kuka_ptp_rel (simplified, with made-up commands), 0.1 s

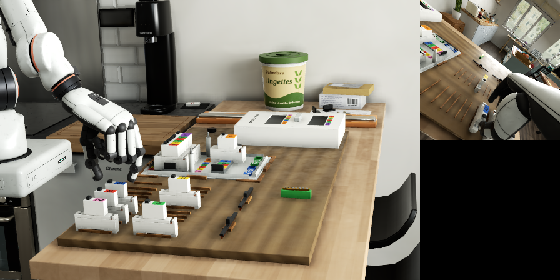R joints 42 1 129 42 36 -91, 480 -239 107, 0 1 -100, 100 -2 0, 34, tips 22 28 176, 22 105 178, 9 62 105, -14 57 94, -30 56 84. Torso joints 582. Base. Camera 1034 -1577 544, -24 94 -25, 97 24 -4

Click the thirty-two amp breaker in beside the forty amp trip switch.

PTP_REL {A1 -0.03, A2 0.88, A3 0.30, A4 1.91, A5 -0.82, A6 -1.70}
GRIP(33.5)
